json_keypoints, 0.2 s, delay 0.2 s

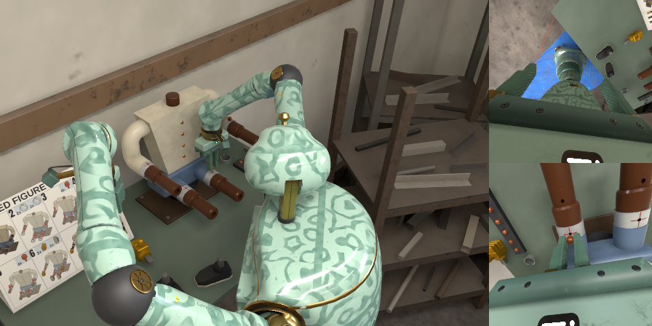R 328 -581 173, 0 -1 -100, 57 82 -1, 12. L 403 83 512, 0 0 -100, 0 -100 0, 110. Base. Camera 29 788 1268, 11 -78 -61, -99 -15 2
{"right": {"points": [328.0, -580.4, 292.8, 319.0, -594.4, 172.9, 337.1, -568.2, 172.7]}, "left": {"points": [403.2, 83.1, 632.4, 403.1, 18.1, 512.4, 403.0, 148.1, 512.4]}, "base": [0.0, 0.0, 0.000]}

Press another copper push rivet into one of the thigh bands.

{"right": {"points": [327.3, -580.8, 282.4, 320.0, -592.6, 162.5, 335.0, -570.9, 162.4]}, "left": {"points": [403.0, 83.0, 632.4, 403.0, 18.0, 512.4, 402.9, 148.0, 512.4]}, "base": [0.2, -0.1, 0.000]}
